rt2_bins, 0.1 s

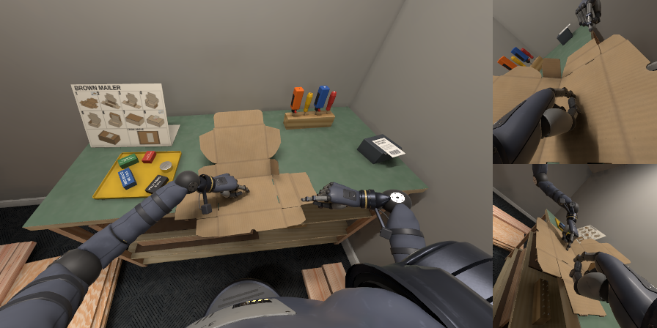R 352 -344 914, 34 39 -86, 40 77 50, 0, tips 33 78 94, 29 109 122, 6 40 64, -10 38 58, -22 37 54. L 477 -46 879, 7 -17 -98, -23 96 -18, 0, tips 33 -78 95, 28 -109 122, 6 -40 64, -10 -38 59, -22 -38 55. Base. Head -13 49. Camera 124 -19 1474, 64 -15 -75, -23 -97 0

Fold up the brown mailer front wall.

0 113 134 127 124 122 127 255 128 128 128 128 128 128 128 128 128 128 128 128 128 128 128 131 128 129 131 130 115 255 128 128 128 128 128 128 128 128 128 128 128 128 128 128 128 128 128 128 128 128
